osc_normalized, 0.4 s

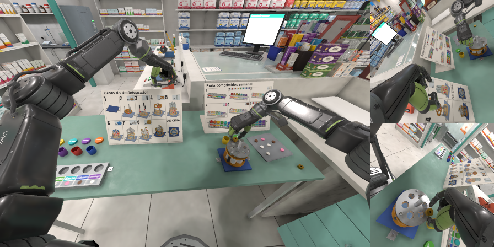R 549 -147 115, 1 0 -100, -26 97 0, 15, tips 10 26 124, 20 68 125, 7 45 70, -10 42 62, -21 41 56. L 603 201 321, 0 -1 -100, -64 77 0, 16, tips 17 -25 107, 17 -69 108, 7 -44 74, -10 -41 66, -21 -39 60. Base. Camera 108 16 557, 74 14 -66, 19 -98 0

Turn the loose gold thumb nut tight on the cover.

[0.000, 0.000, 0.000, 0.000, 0.000, 0.000, 1.00, 0.002, 0.070, -0.005, 0.011, -0.071, -0.011, 0.000, 0.000, 0.000, 0.000, 0.000, 0.000, 0.000, 0.000, 0.000, 0.000, 0.000, 0.000, 0.000, 0.000, 0.000, 0.66, 0.000, 0.000, 0.000, 0.000, 0.000, 0.000, 0.000, 0.000, 0.000, 0.000, 0.000, 0.000, 0.000, 0.000, 0.000, 0.000, 0.000, 0.000]
